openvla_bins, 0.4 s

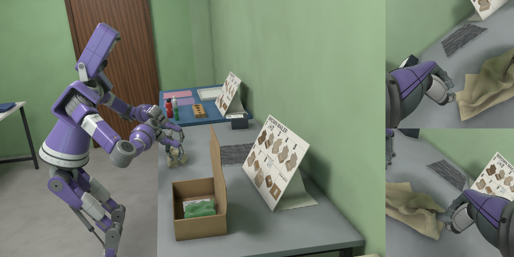R -92 156 1810, 10 94 32, 99 -13 5, 14, tips 15 32 124, 21 61 125, 4 62 125, -13 63 122. L -95 85 2024, 10 94 32, -99 12 -5, 14, tips 16 -33 123, 21 -61 125, 4 -62 125, -12 -63 121. Base. Camera 779, -9 -94 -33

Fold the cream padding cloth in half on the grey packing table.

130 139 130 128 128 128 41 128 128 128 128 128 128 128 128 128 128 128 128 135 137 133 128 128 128 42 127 130 129 128 126 128 128 128 129 128 128 128 128 128 128
